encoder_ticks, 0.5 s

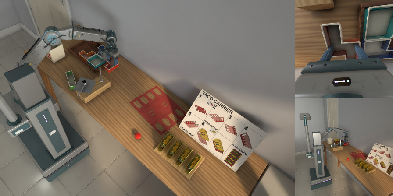R joints 99 43 -24 65 17 76 -34, -168 -581 85, 1 0 -100, 100 5 1, 70. Torso joints 405. Base. Camera -1175 141 1300, 40 -46 -80, -68 -72 7
3171,2536,1770,2784,2245,2914,1657,70,405,0,0,2048

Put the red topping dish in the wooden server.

2936,2421,1665,2975,2261,2865,2181,76,405,0,0,2048
